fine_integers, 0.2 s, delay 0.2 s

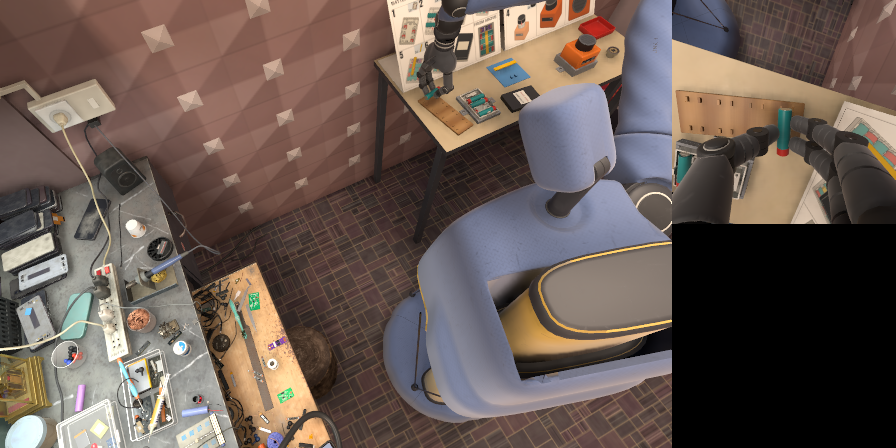R 728 -24 855, 0 1 -100, 87 49 1, 12, tips 0 -17 176, 15 17 178, -15 17 178. Base. Camera -238 426 1849, 47 -3 -88, -17 -98 -6
72831,-2398,85482,-15876,-27107,-159,1181,0,-1743,17604,1517,1675,17801,-1517,1703,17782,0,0,0

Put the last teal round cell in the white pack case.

71098,-5806,86780,-6602,-30700,-82,0,0,-729,17235,1517,794,17486,-1517,870,17495,-2,1,4
